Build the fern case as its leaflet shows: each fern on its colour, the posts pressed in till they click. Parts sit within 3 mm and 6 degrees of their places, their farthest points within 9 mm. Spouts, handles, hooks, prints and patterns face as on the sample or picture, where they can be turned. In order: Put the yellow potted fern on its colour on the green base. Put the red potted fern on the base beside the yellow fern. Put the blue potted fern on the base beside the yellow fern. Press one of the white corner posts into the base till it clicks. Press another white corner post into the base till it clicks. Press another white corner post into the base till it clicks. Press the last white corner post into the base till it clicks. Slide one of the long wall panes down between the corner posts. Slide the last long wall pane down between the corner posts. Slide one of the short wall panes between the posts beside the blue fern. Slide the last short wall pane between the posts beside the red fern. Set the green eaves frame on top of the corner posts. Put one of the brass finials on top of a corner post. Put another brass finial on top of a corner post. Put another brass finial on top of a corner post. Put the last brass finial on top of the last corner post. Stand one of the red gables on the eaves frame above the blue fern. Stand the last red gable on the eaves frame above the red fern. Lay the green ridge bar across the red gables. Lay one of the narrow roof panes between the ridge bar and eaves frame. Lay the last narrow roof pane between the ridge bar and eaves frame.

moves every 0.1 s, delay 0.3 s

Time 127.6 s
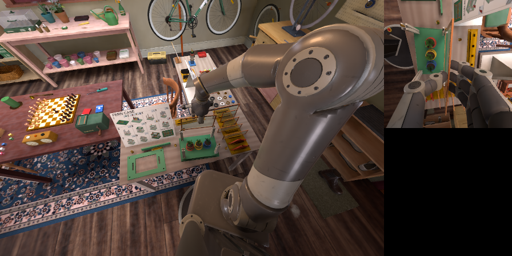C559 R507663364496599511486488598000t500488675i530509678m500509678r470508678e545532289 E516558

R501501499
R500503500500500499500
R498505500
R497506500501500499500
R499504499
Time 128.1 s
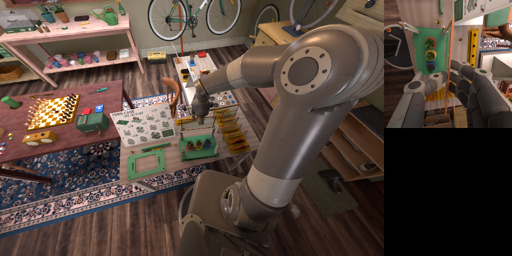C559 R507665364496599512486488598000t500488675i530509678m500509678r470508678e546532290 E516558

hold
hold
hold
R500507500
R500515500
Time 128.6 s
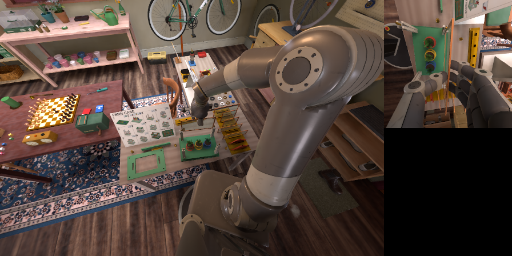C559 R507668364498599512486487598000t500488675i530509678m500509678r470508678e544533292 E516558

R500524500
R500529500m500487494r500490496
R500530500500500500500e498514521
R500530500e498514521
R500530499
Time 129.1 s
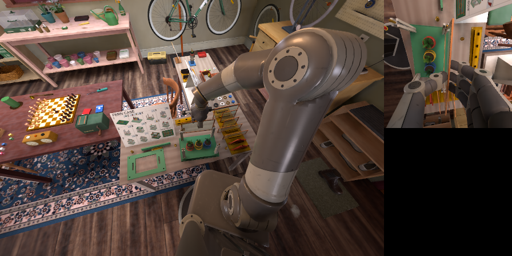C559 R507676364497599512486488598000t500488675i530509678m500509678r470508678e544535296 E516558

R500530499
R500527500
R500522500
R500515499
R500510499t500516492i500492497m500490496r500492497
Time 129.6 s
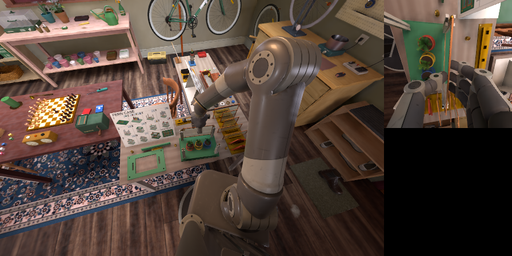C559 R507693364498599512486488598000t500488675i530509678m500509678r470509678e541543308 E516558

R500505500t500506498i500497499m500497499r500497499
R500502500t500499500i500501500m500501500r500501500
R500501500t500498500i500502500m500502500r500502500
Rt500497500i500503500m500503500r500503500
Rt500496500i500504500m500504500r500504500
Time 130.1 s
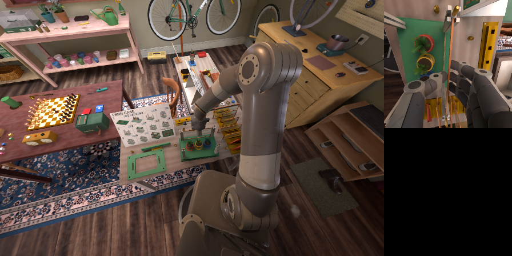C559 R507700364498599512486488598000t500487676i530510678m500509678r470509678e538547313 E516558

Rt500493500i500506500m500507500r500507500
Rt500495500r500506500
Ri500504500
Rr500502500
hold
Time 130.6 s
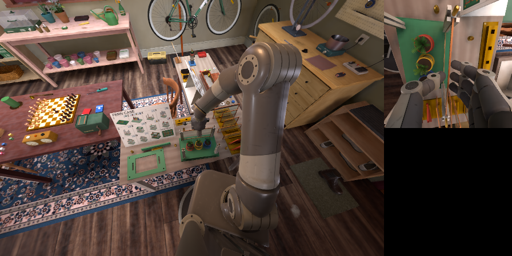C559 R507700364498599512486488598011t500481676i530516678m500516678r470515678e538547313 E516558

R500497500
R500490500
R501481500
R505470503
R509462508499499500500
R519464518499498500500
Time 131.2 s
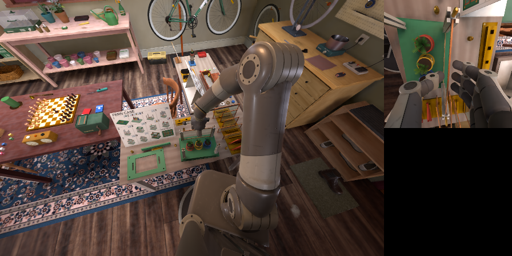C559 R507698364498599512486488598015t500480676i530518678m500518678r470518678e539546311 E516558

R529472528499498500500m500499500
R535485535499498500500t500503499i500498499m500497499r500498499
R538497537499498500500t500499500i500499500m500499500r500499500
R539503538499499499500t500503499i500498499m500498499
R539505538499499499500t500505498i500498499m500497499r500498499
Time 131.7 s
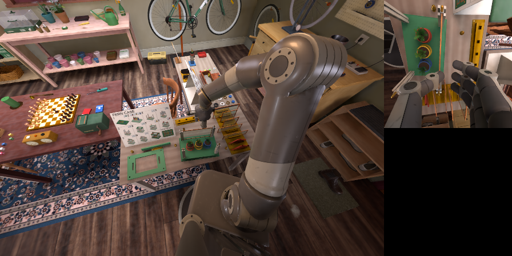C559 R515681372498599512484488598015t500480676i530518678m500518678r470518678e549540304 E516558

R539505538500498500500t500507498i500497499m500496499r500497499
R540504537r500497499e523522517
R540504537500499499500t500497502i500501501m500503501r500501501e521524517
R539504537500498499500
R538505538
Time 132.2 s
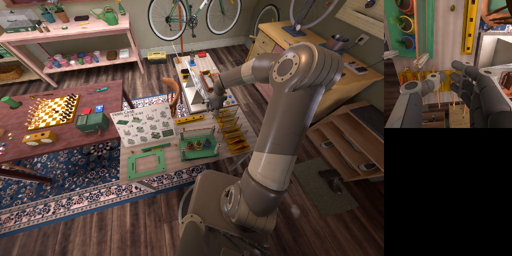C559 R536681392497600509480490598007t500484674i530516677m500514677r470516677e560549313 E516558

R538505537500499500500
R536506535500498500500
R532509531
R520513519501499499500
R508514508
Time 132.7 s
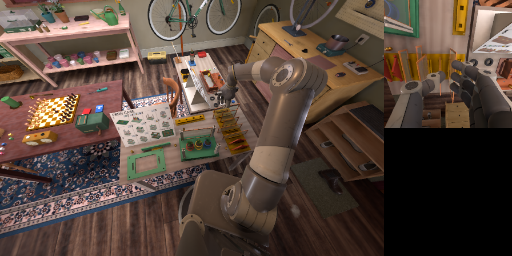C559 R558684413497600508478492597011t500482676i530516678m500517678r470517678e570564323 E516558

R501508502
R500503500
hold
R500500500500500500500
hold
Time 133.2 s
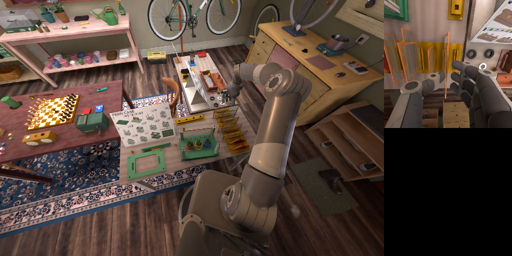C559 R568690422498600508476492597012t500482676i530516678m500517678r470517678e573575329 E516558

hold
R503505502497500499500
R506510504495500499500
R506517504496500499500
R505520502497500499500
R501521500
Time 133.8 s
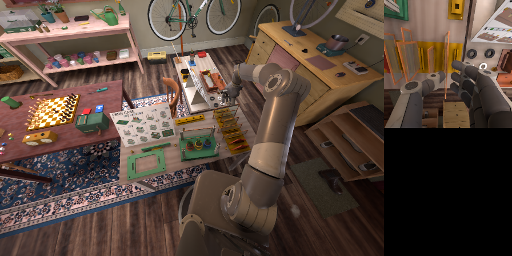C559 R568690423498600506476493597012t500482676i530516678m500517678r470517678e572577330 E516558

R500520500
R500517500
R501513500t500504500i500496500m500496500r500496500
R500507500t500505500m500495500r500495500
R500503500501500500500t500505500i500495500m500495500r500495500
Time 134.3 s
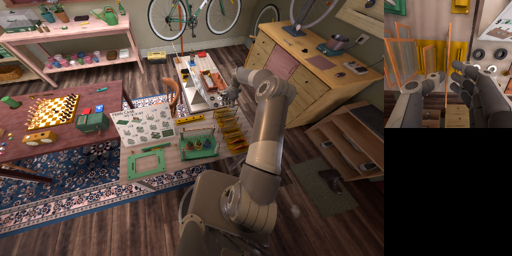C559 R570701423499600501476499597012t500482676i530516678m500517678r470517678e571586334 E516558

R501501499504500501500t500505500i500495500m500495500r500495500
R501501497506500501500t500505500i500495500m500495500r500495500
R501500497504500501500t500500499i500495500m500495500r500498500
Rt500508496i500497498m500496498r500496498
Rt500517492i500493496m500493496r500492496
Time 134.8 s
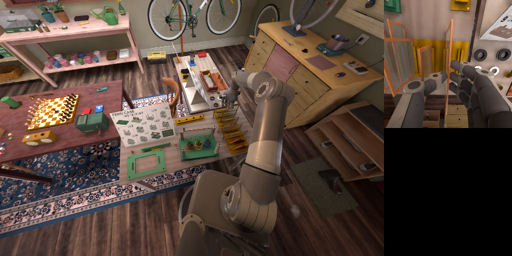C559 R570705423499600504476496597002t500487676i530511678m500512678r470511678e573587334 E516558

Rt500524488i500491495m500490495r500489495
R500499500t500522489i500490496m500490495
R500492500i500489495m500489495
R500483500
R500473500
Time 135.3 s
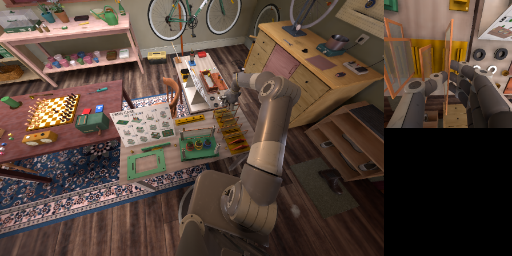C559 R570705423498600507476492597000t500489675i530510678m500509678r470509678e574585333 E516558

R500466500
R499457499
R498450497e500474486
R495447491500501500500
R491450484
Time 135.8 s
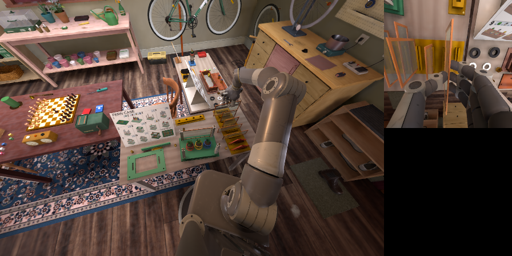C559 R570694423498600508476492597000t500489675i530509677m500509678r470509678e574579330 E516558

R485457475500501500500
R478464467500502500500
R475472461
R474479457500501500500
R473483456499501501500
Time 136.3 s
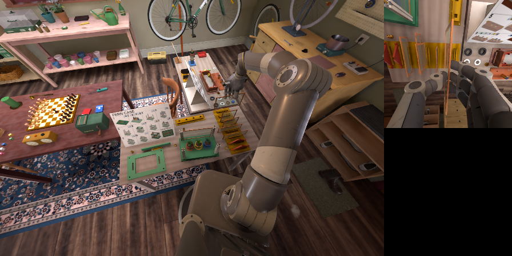C559 R566668416498600509477491597000t500489675i530509677m500509678r470509678e572560319 E516558

R472484456499502501500
R472487455
R472489454500501500500
R472492455
R472494455499501500500
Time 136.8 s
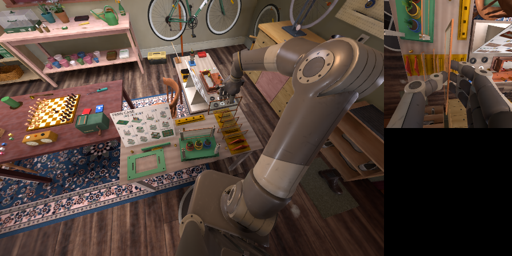C559 R551656393498600510480490597000t500489675i530509677m500509678r470509678e564541300 E516558

R471497454499502501500
R471500454
R472503454500501500500
R472506455500501500500
R471507455499501501500
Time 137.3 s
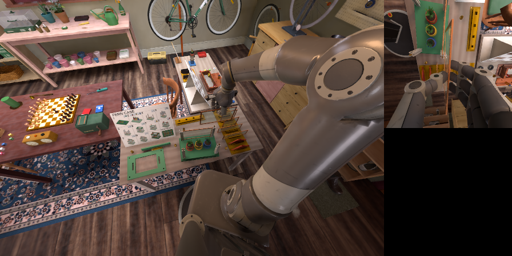C559 R535652368498599510483489598000t500489675i530509677m500509678r470509678e553529280 E516558

R472507455499501501500
R474506457500501500500
R476506461500501500500
R482506472
R490506484499501501500
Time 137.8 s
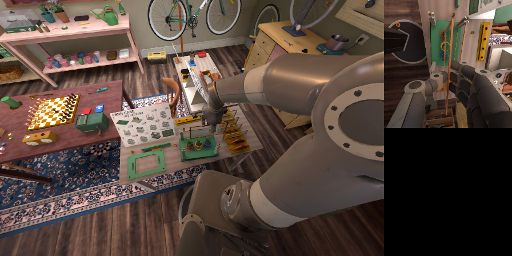C559 R520656343498599511485489598000t500489675i530509677m500509678r470509678e542523262 E516558

R496503494
R498501498
hold
hold
hold
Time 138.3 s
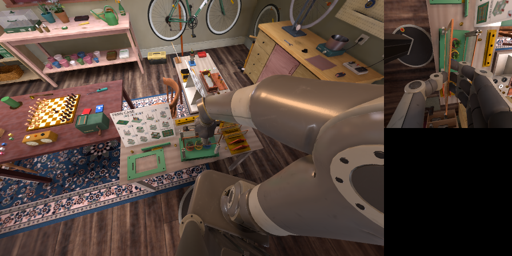C559 R511659329499599511486489598000t500489675i530509677m500509678r470509678e537523253 E516558

R501504500
R501509499500500501500
R501511500
R501511499500500501500
R499510499i500490496r500488494
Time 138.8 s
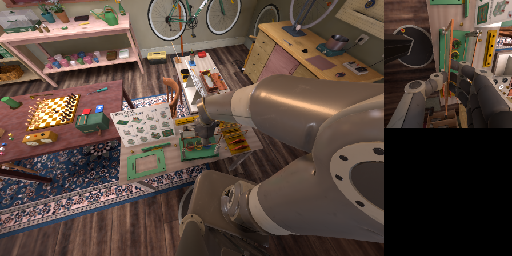C559 R511660329498599511487489598000t500489675i530509677m500509678r470509678e538523255 E516558

R497509499
hold
R496507498
R496509497500499498500
R495511497
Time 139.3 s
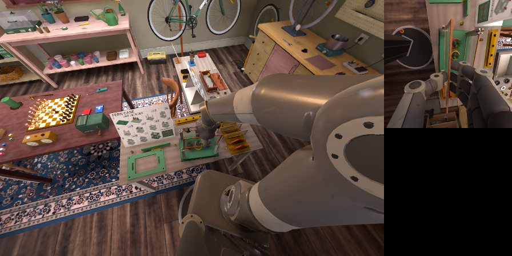C559 R512663330496599511487488598000t500490675i530509677m500510677r470510678e538523258 E516558

R494513497
R494516497499500498500
R494515497
hold
hold
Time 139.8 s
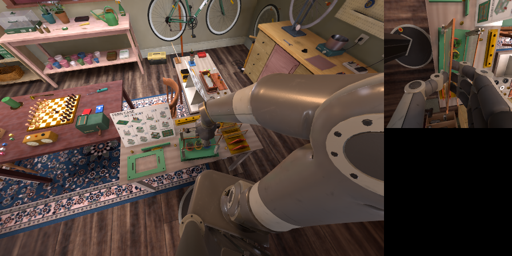C559 R512664330497599512486487598000t500491674i530510677m500511677r470511678e538523259 E516558

hold
R495507496
R495501496
R495495497
R495492498
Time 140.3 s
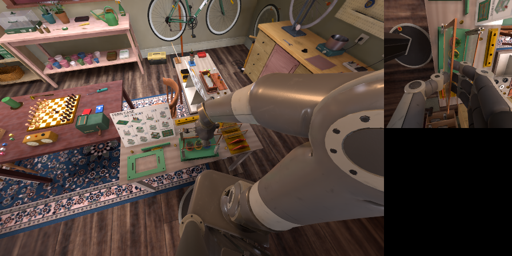C559 R512664330499599513486487598000t500492672i530511677m500512678r470512678e538523260 E516558

R497494499r500488496
Ri500485494
hold
R500499500
hold
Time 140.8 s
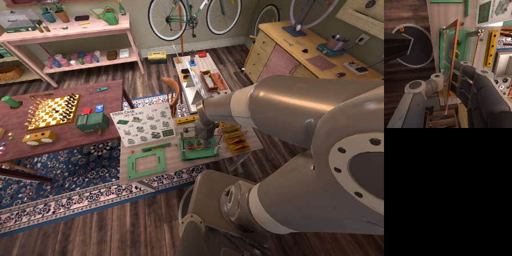C559 R511661329499599512486488598000t500491673i530512679m500512678r470511678e538523256 E516558

hold
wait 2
R501505499503500498500
R501510499506500496500
R500510498505500497500
R499508498504500498500
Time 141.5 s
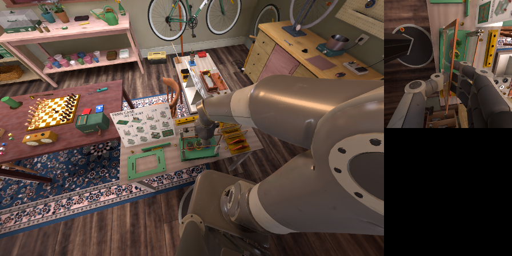C559 R511661329499599511486489598000t500491674i530512679m500512678r470511678e538523255 E516558

R500506499
R501504500
hold
R501501500
R501502499500500499500
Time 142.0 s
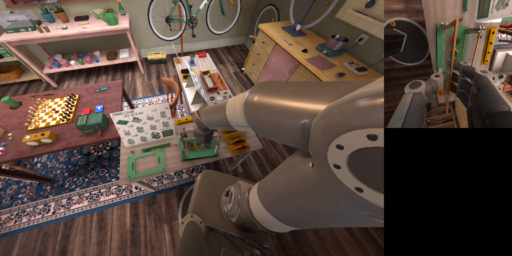C559 R512666329504598519485482597000t500491674i530512679m500511678r470511678e538523257 E516558

R499503500
R498505500500500499500
R498507500
R499504499501499499500
hold
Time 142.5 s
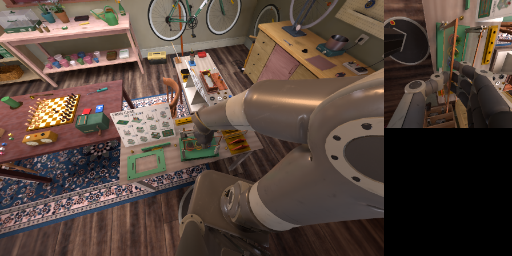C559 R512667329504598519485482597000t500491674i530512679m500512678r470511678e539523260 E516558

R500499499500500500500
R500500500
hold
R500501500
R500507499
